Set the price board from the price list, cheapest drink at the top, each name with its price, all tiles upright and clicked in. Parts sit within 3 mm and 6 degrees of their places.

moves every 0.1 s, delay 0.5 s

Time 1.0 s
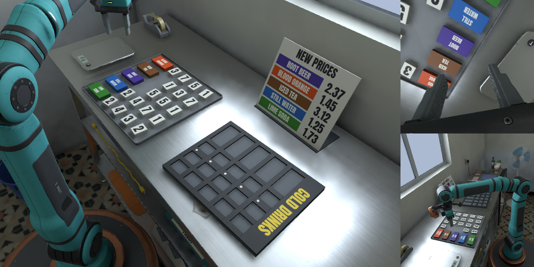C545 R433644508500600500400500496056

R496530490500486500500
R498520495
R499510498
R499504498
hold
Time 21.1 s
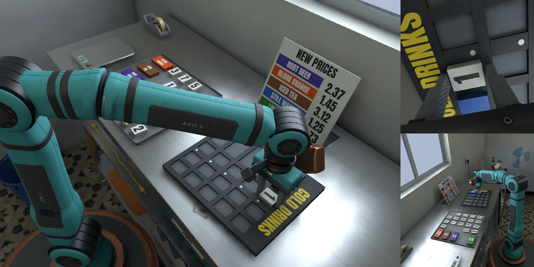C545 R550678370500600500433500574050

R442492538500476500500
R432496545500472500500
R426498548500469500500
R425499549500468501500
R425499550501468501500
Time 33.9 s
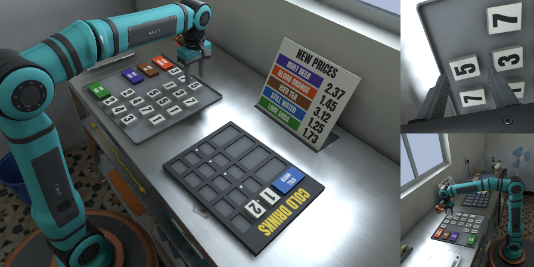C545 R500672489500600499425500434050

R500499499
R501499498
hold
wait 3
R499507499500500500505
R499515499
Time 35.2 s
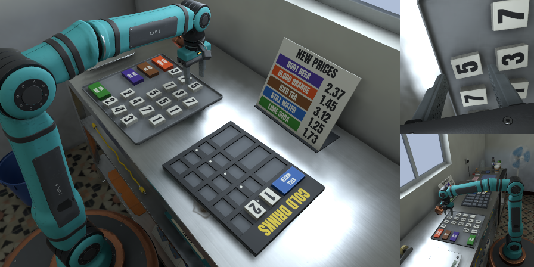C545 R500675490500600500425500433055

hold
R500499499
hold
hold
R500499499500500500460
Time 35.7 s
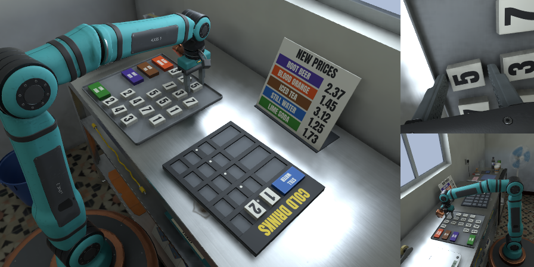C545 R500681490500600500425500433055

R500499500500500500460
R500499500500500500460
R499499499500500500490
R499494499500500500490
R499486499500500500490
R500476497
R501469494500501500500
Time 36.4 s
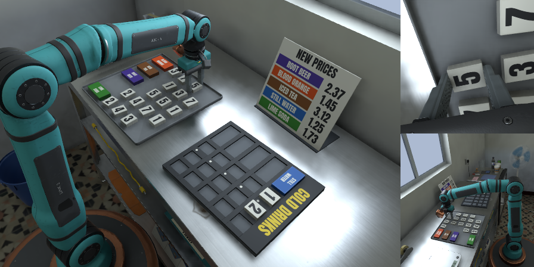C545 R500681490500600500425500433043

R503469483500505500500
R507474469500510500500
R511483450500516500500
R515491433500521500500
R517496422500525500500
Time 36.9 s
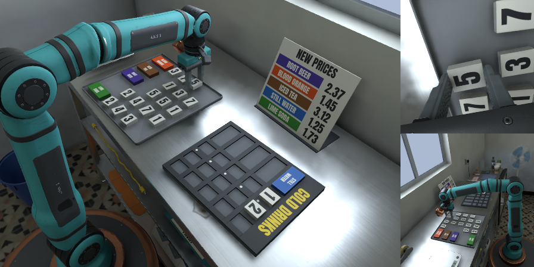C545 R500675489500600500425500434043

R519498416500527500500
R519499415499528499500
R519500414499528499500
R519499414499528499500
R520499414499528500500
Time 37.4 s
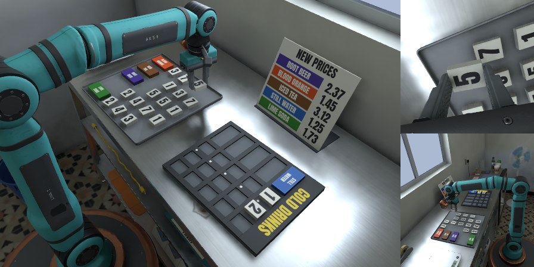C545 R505668467499600501411500454043

R520499414498528500500
R520500414498528500500
R519499414498528499500
R519499413499527499500
R519500413499527500500
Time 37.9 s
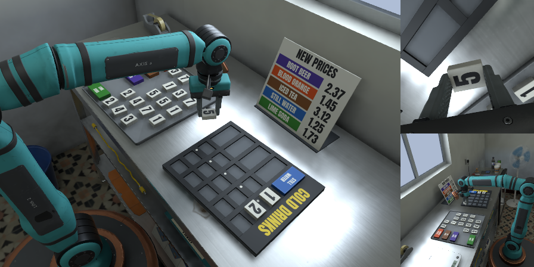C545 R513668430499600501400499495043

R519500413499528500500
R519502415498528500500
R519505417498527500500
R517508425498524500500
R514511437498520500500
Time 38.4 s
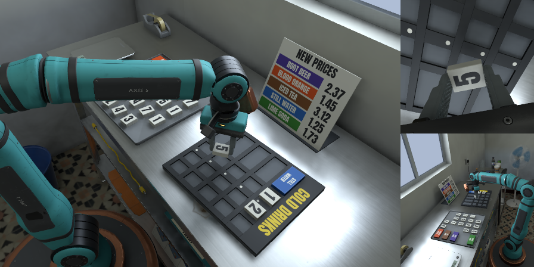C545 R521668393500600501407499536043

R509512455499514500500
R505511474499508499500
R502507488
R500503496
hold
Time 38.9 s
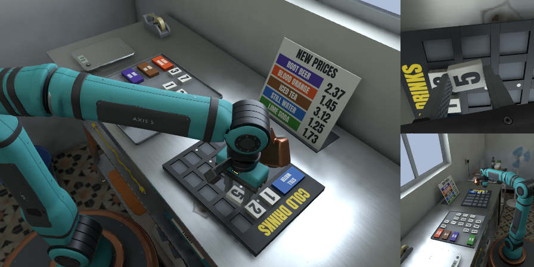C545 R529670359499600501427499569043

hold
hold
hold
hold
R498499501
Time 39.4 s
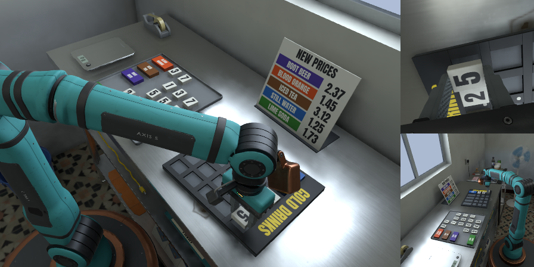C545 R531674352500600500432500574043

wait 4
R498504500500501500500
R498509500
R498512500
R499511500
R499512500
R499513500
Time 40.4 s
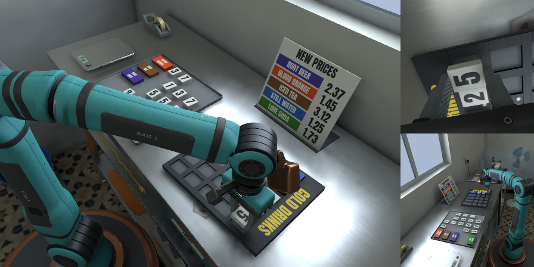C545 R530674353500600500432500574043

R498513500
R498515500
R498516500
R498515500
R499507500
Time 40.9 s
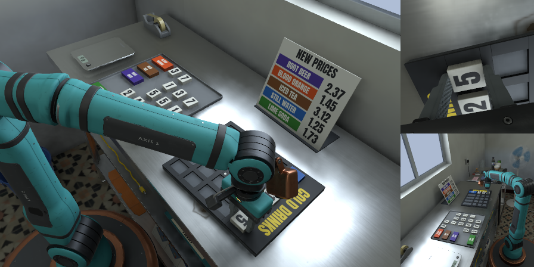C545 R530679353500600500433500574043

R499499500
R499497500
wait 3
R498497500500500500510
R498497500500500500507
hold
hold
R499495500
R499489500
R498481502
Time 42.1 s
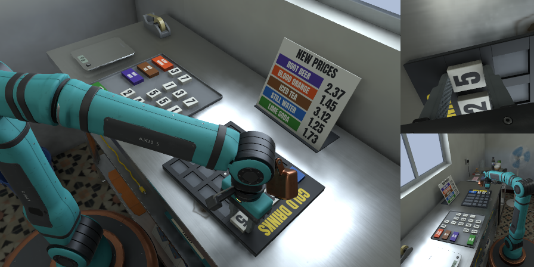C545 R530679353500600500433500574052

R497475506500499500500
R493474517500496500500
R487478532500492500500
R480485552500487500500
R473492569500482500500
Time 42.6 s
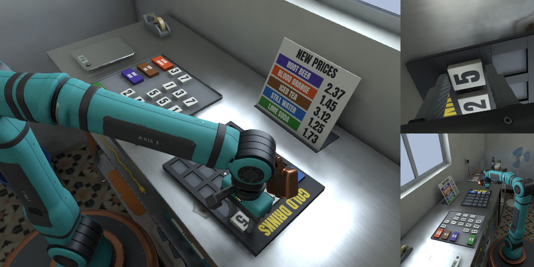C545 R530677353500600500433500574050

R469497581500479500500
R466498587501478500500
R466499588501478500500
R466499587501478500500
R467500586501478500500
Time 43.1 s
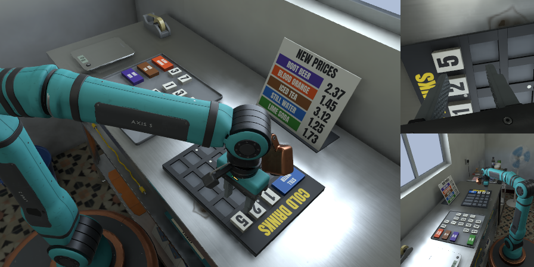C545 R526668366500600500425500566050

R467499586501478500500
R467499586502479501500
R467499586502479501500
R468500586501478501500
R467500587501478500500
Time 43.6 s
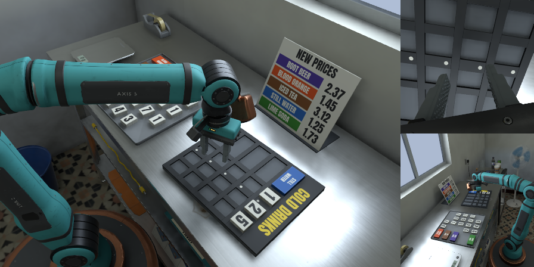C545 R512668403500600499408501538050

R466500589501478500500
R466499590502478501500
R466499590501477501500
R466499590501477501500
R466500590501477501500
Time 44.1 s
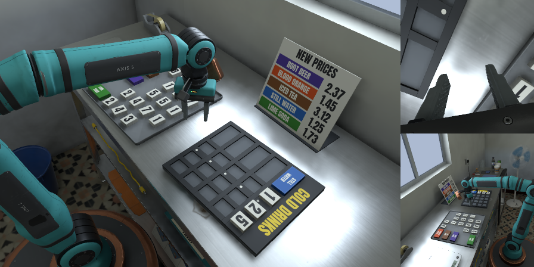C545 R499668440500600499400500506050

R466500590501478501500
R466501590501478501500
R467503588501478501500
R469506582501479501500
R474508569501482500500
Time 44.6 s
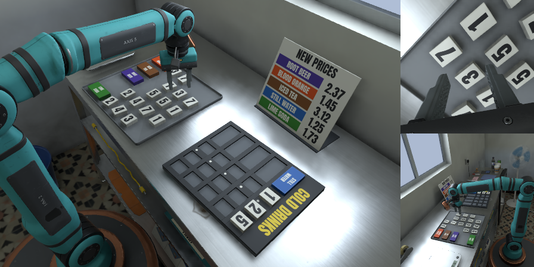C545 R485668480500600499404500473050

R480509552501487500500
R488508531501492500500
R495506515501496501500
R499502505
hold
